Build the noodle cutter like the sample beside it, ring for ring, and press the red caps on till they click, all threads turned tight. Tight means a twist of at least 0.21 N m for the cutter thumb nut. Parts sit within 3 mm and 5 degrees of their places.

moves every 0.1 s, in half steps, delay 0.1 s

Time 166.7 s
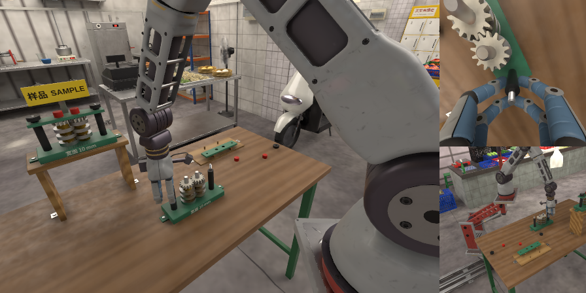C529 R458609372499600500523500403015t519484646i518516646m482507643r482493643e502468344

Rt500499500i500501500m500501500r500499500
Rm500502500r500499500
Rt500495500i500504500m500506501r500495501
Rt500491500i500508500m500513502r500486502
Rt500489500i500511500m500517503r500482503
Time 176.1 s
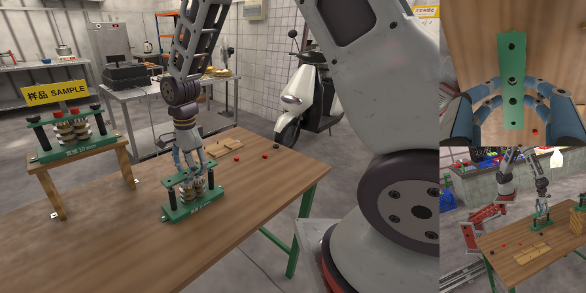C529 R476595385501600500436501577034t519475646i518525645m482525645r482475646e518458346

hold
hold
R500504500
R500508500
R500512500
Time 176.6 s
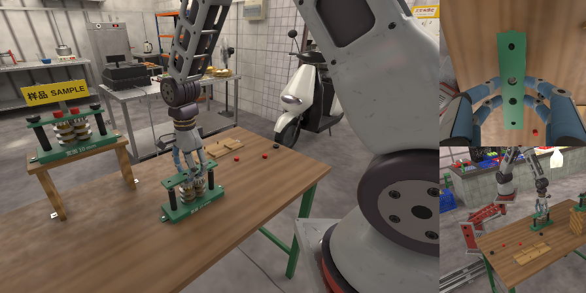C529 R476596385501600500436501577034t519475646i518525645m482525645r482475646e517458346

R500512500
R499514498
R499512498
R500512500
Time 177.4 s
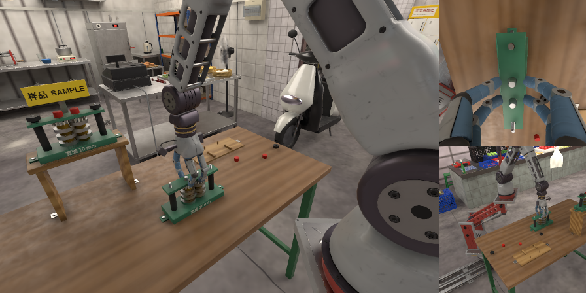C529 R476601385501600500436501577034t519475646i518525645m482525646r482475646e515461348

R499500498t500510497i500484495m500484495r500516495
Rt500501500i500499500m500499500r500501500
Rt500499500i500501500m500501500r500499500
R500500500
Rt500499500
Ri500501500m500501500r500499500
Rt500497500i500503500m500503500r500497500
Ri500503500m500503500r500497500
hold
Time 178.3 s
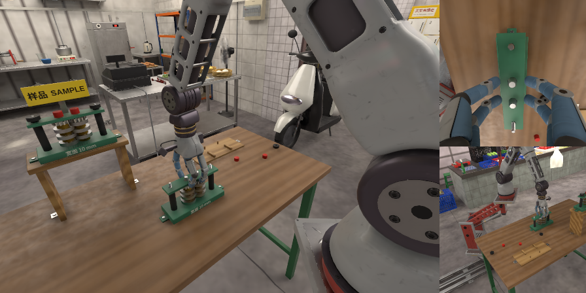C529 R476601385501600500436501577041t519472646i518528646m482528646r482472646e515461348

Rt500499500i500502500m500502500r500498500
R500492500t500499500
R500478500i500502501m500502501
R504464505501500502500
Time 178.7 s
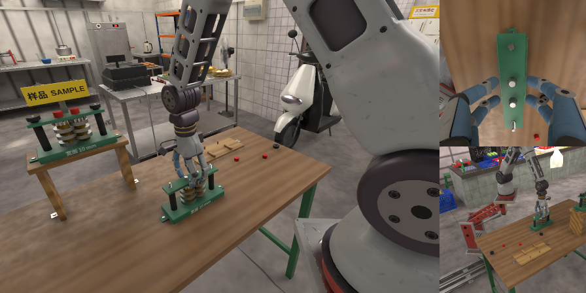C529 R476599385501600500436501577046t519469646i518531646m482531646r482469646e515460348

R512458513t500499501r500499501
R533464531
R552482554
R568498569
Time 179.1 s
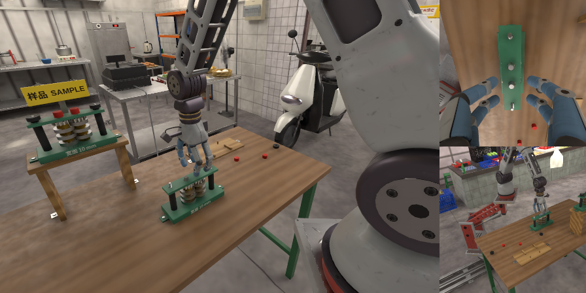C529 R481592390501600501436500577048t519468647i518532647m482532647r482468647e521456346

R576508576
R577512578
R576514576
R576514576
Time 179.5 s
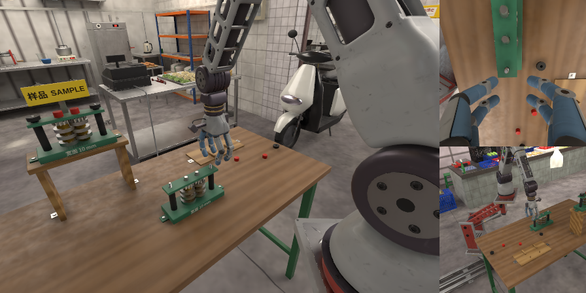C529 R497593406500600500436500577048t519468647i518532647m482532647r482468647e529457355

R576518576
R576520576
R574522574
R574522574
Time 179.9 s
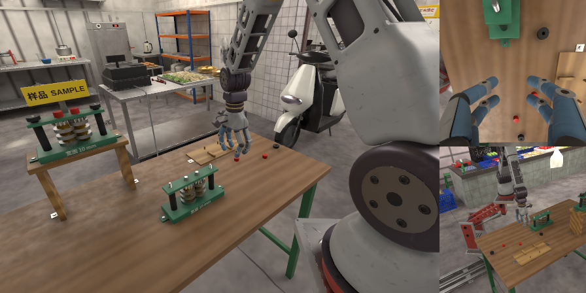C529 R514597423500600500436500577048t519468647i518532647m482532647r482468647e536462365

R574522574
R576524576
R574524577
R574526574
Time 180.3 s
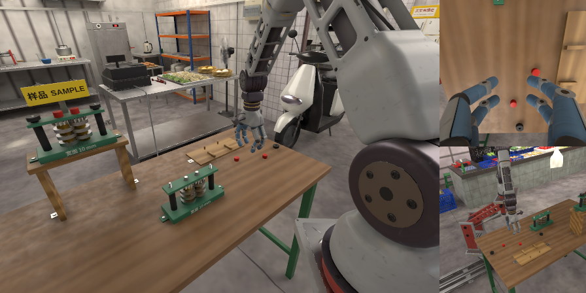C529 R528602437500600500436500577048t519468647i518532647m482532647r482468647e545469376

R574526574
R573526575
R573526575
R573528573
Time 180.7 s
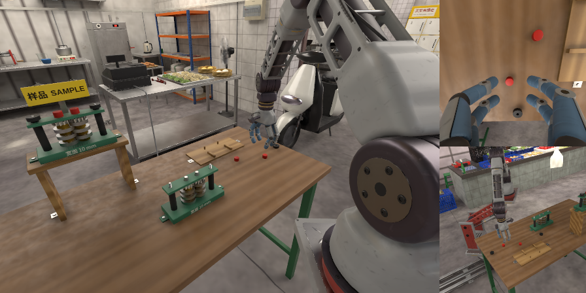C529 R546608456500600500436500577048t519468647i518532647m482532647r482468647e553479387

R574530574502502499500
R569528571
R563526563
R550520550
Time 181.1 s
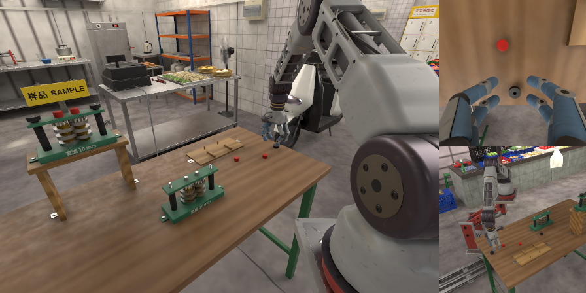C529 R562614471501600500436500577048t519468647i518532647m482532647r482468647e562492396

R532514534500500500500
R517506517
R508502507
hold
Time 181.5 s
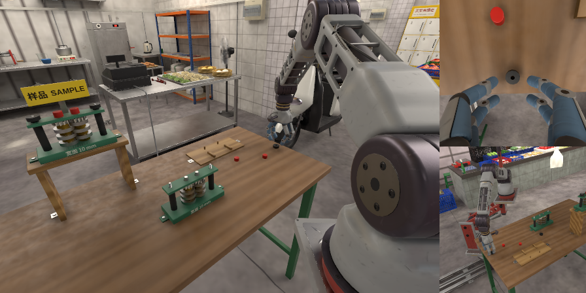C529 R568616478500600500436500577048t519468647i518532647m482532647r482468647e566500400

hold
R498500501
hold
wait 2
R502504499500510500500t500503500i500497500m500497500r500503500
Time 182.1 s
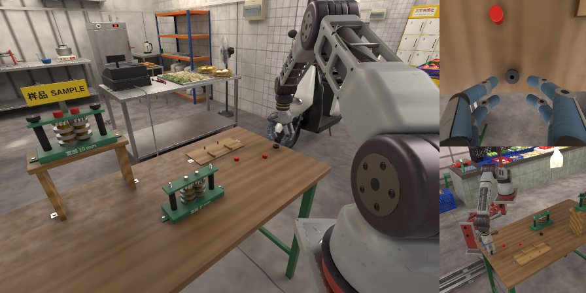C529 R568617478500600500436500577048t519468647i518532647m482532647r482468647e566501400

R502510499500520500500t500506499i500493499m500493499r500508499
R502512496500524500500t500502500i500499500m500499500r500502500
R500512497500524500500i500499500m500499500
R502518499500514500500t500499500i500501500m500501500r500498500
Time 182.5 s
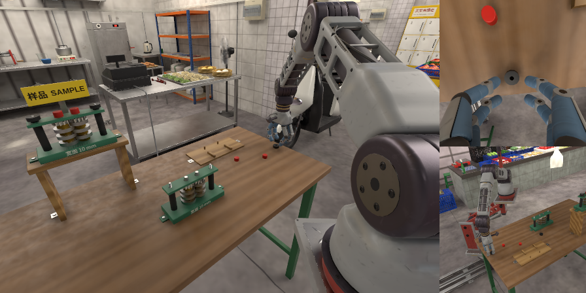C529 R568618478501600500444500583040t519472647i518528646m482528646r482472647e567501400

R500524500
R500520500
R500512500
R500506500
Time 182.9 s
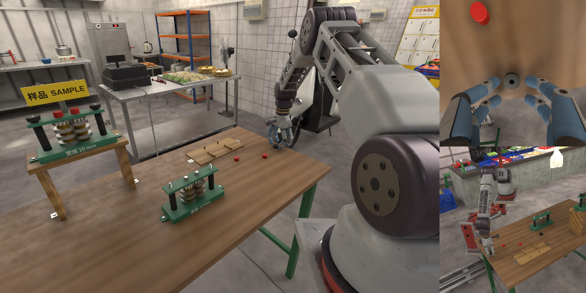C529 R568622477501600500451500587042t519471647i518529646m482529646r482471647e567504401

hold
R500500500
hold
Rt500502500i500499500m500499500r500502500
Rt500505500i500495500m500495500r500505500
Rt500508500i500492500m500492500r500508500
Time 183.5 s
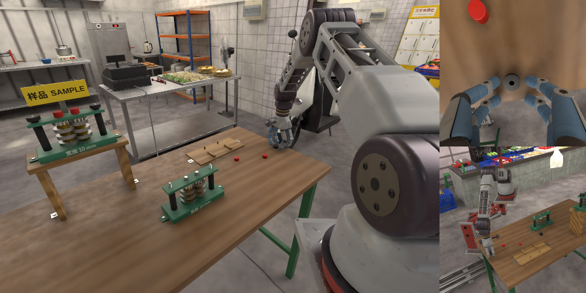C529 R568623478501600500451500587042t519472647i518529646m482529646r482471647e567504402

Rt500505500i500490500m500490500r500510500
Rt500505500i500495500m500495500r500505500
Rt500504500i500495500m500496500r500504500
Rt500511496i500486495m500487495r500513495
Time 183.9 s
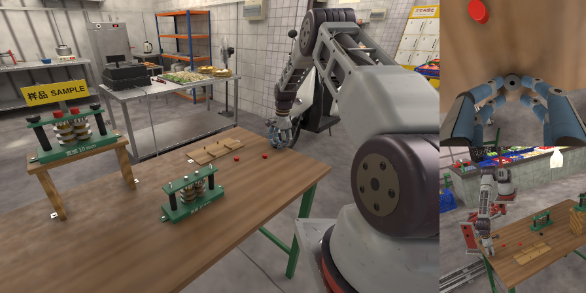C529 R568623478501600500451500587027t519478647i518521647m482520646r482480647e567504402

Rt500520491i500472487m500474487r500527487
R500498500t500522490i500468484m500473486r500527486
R498486497t500518492i500472487m500487494r500513494
R490472490t500516494i500476490m500492497r500508497
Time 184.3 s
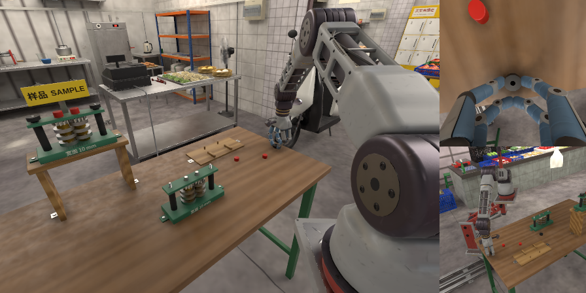C529 R568623478501600500451500587023t519481646i518520646m482506640r482495641e567504402

R474454475500494500500t500514494i500478491m500494498r500506498
R455444456500484500500t500512495i500480492m500496498r500504498
R441440444500464500500t500511496i500482493m500497499r500503499
R435446436499444498500t500511496i500483494m500498499r500502499
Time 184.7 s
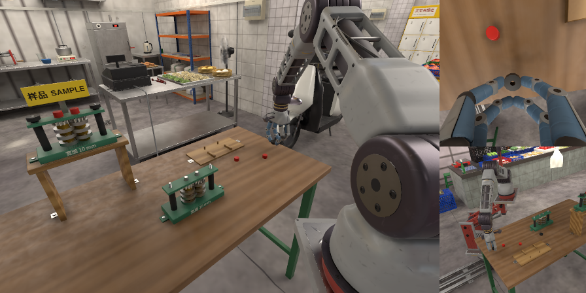C529 R563614472501600501446500584024t519481646i518520646m482506641r482494642e564494397

R430452432499428498500i500484494
R429458431498418501500t500511496m500498499r500502499
R428462429498410501500
R428464429497404500500
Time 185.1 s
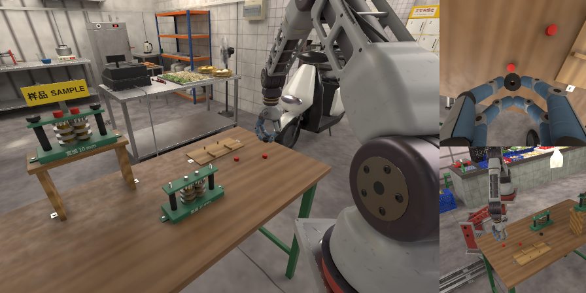C529 R548603457501600501412500547024t519480646i518520646m482507642r482493642e555478386

R428468429499398498500
R429470431498396501500
R430472432498398501500
R430476432500398500500
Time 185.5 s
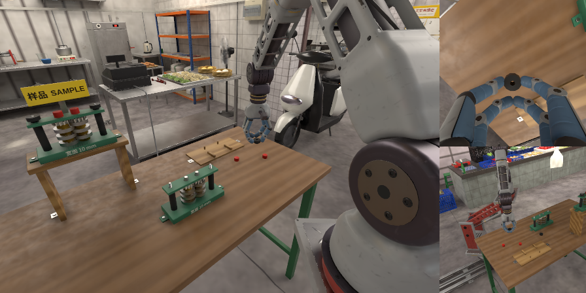C529 R534597444501600502401501484024t519480646i518520646m482507642r482493642e548468375

R428478429499396498500
R428478429497396500500
R425480428497400500500
R424482427498402501500
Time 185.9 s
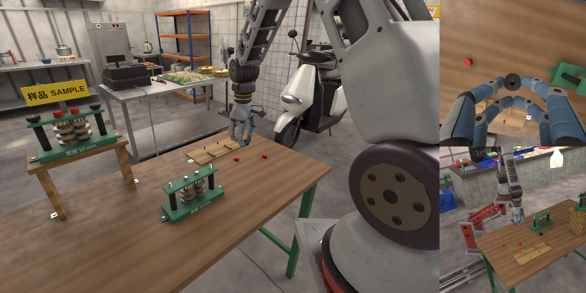C529 R517591427500600501449501414024t519480646i518520646m482507642r482493642e541460365

R423486425498408501500
R426488426500416500500
R423494425500426500500
R426500426498440501500
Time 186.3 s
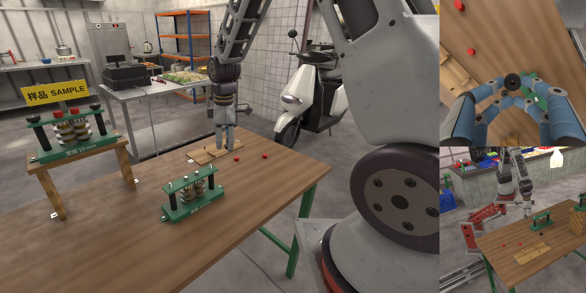C529 R500588410499600501516501401024t519480646i518520646m482507642r482493642e533456355

R431506434498462501500
R443512443498484501500
R459516461498496501500
R476514478
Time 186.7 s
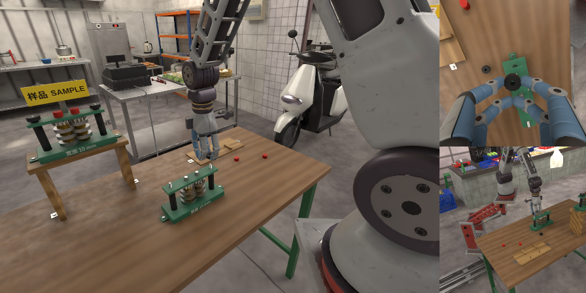C529 R485589396499600500545500411024t519480646i518520646m482507642r482493642e526455348

R490508490500500500500
R498504497
hold
hold
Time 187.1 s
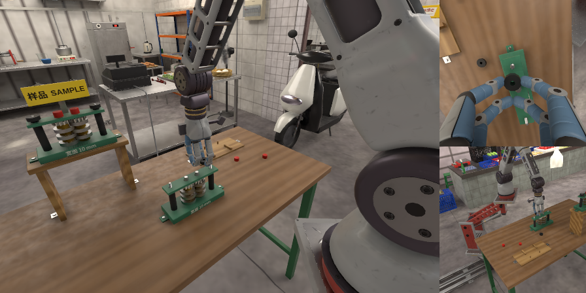C529 R482591392499600500546500411024t519480646i518520646m482507642r482493642e523456348

R500500500
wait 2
R511500505
R520502510
R523504511
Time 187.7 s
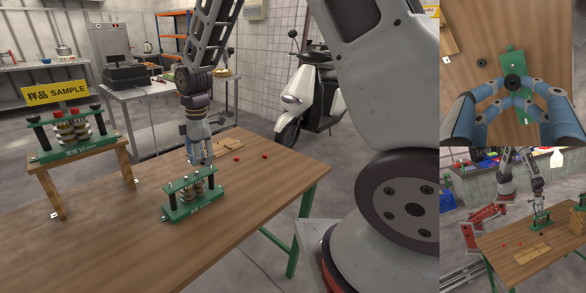C529 R483591393499600500546500411024t519480646i518520646m482507642r482493642e524456348

R519506509
R512506506
R505506504
R501506502
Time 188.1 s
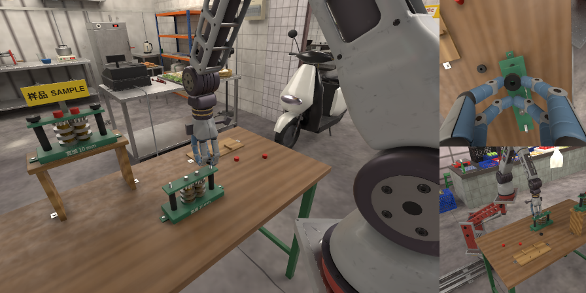C529 R487592395499600500546500411024t519480646i518520646m482507642r482493642e525456350

R500508500
R500508500
R500506500
hold
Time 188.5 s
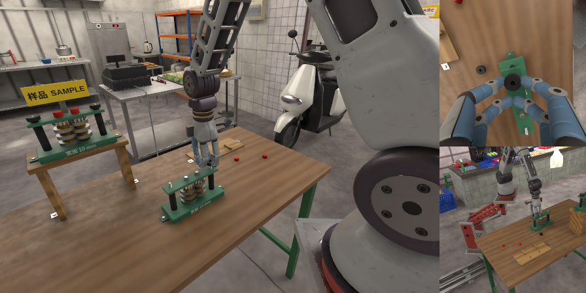C529 R487594395499600500546500411024t519480646i518520646m482507642r482493642e525457350

hold
hold
R500506500
R500512500
R500512500
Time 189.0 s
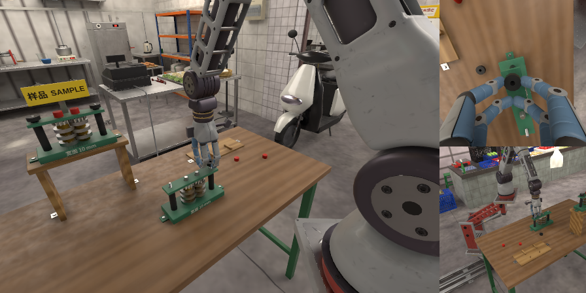C529 R487595395499600500546500411024t519480646i518520646m482507642r482493642e524457351

R500506500500502500500
R500502500500510500500
R500502503500524500500
R499502508500562500500
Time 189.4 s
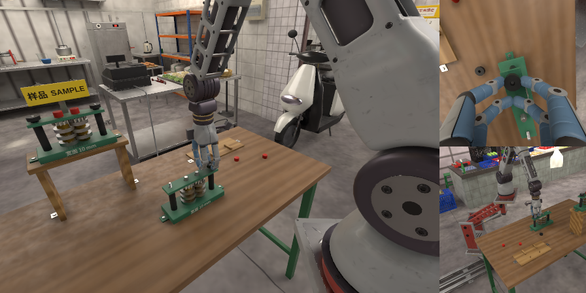C529 R487596395499600500543500410024t518480646i518520646m482507642r482493642e524458352

R498502514500598500500
R502502516500614500500
R505502516500618500500
R508502514501618502500
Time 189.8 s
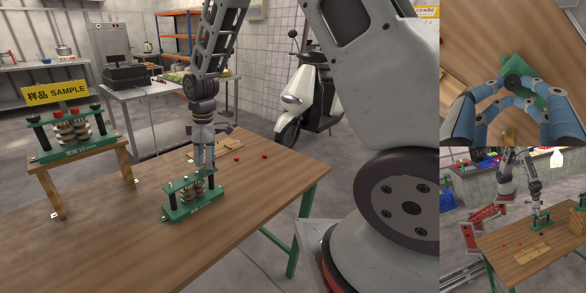C529 R487596398500600500481500402024t518480646i518520646m482507642r482493642e524459353

R511502512501618502500
R514502509500618500500i500483494m500497499
R515502507500616500500
R517502503500616500500
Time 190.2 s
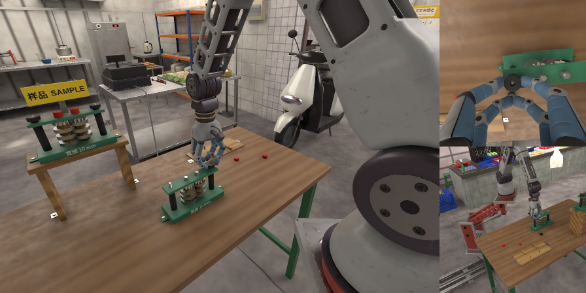C529 R489596400500600501412500452024t518480646i518520646m482507642r482493642e524459354

R519502499500618500500
R516502495500618500500
R517502493502618499500
R515502489502618499500
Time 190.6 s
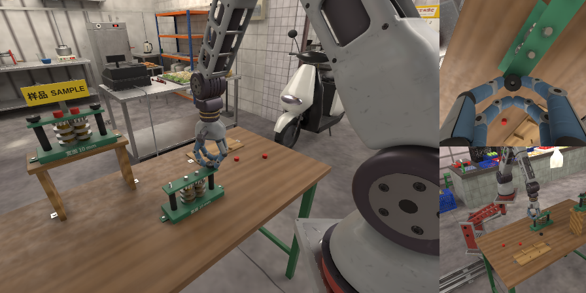C529 R492596401501600500407500537024t518480646i518520646m482507642r482493642e526459355

R512502486500618500500
R508502484501618502500
R504502482500616500500
R501502482500616500500
